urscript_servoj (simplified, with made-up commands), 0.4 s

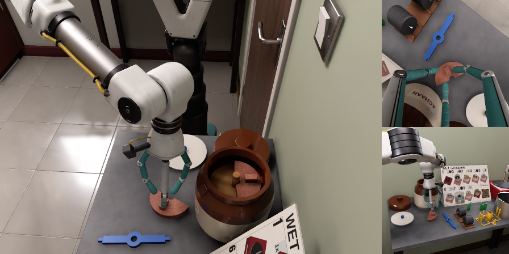R joints 107 6 -119 78 -80 66 52, 584 75 73, 18 -5 -98, -95 -28 -15, 38, tips 0 -25 200, 22 13 200, -22 13 200. Torso joints 330. Camera 949 232 703, -68 -16 -72, -22 98 -2
servoj([1.8754, 0.1089, -2.0803, 1.3562, -1.4000, 1.1512, 0.9110])
rq_move(200)
set_thumb([0.000, -0.025, 0.200])
set_index([0.022, 0.013, 0.200])
set_middle([-0.022, 0.013, 0.200])
set_torso([0.330])

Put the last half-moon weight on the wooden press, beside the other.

servoj([1.8635, 0.1045, -2.0908, 1.3566, -1.4159, 1.1369, 0.9365])
set_index([0.021, 0.012, 0.200])
